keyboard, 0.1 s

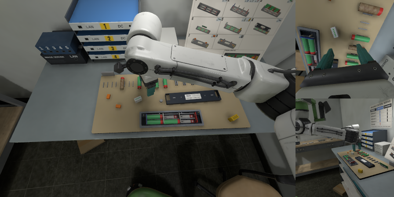R -5 398 247, 0 100 -1, -40 1 92, 72. Base. Head 18 65. Camera 472, 0 91 42, 100 0 0

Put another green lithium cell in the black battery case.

> a10 w13 e6
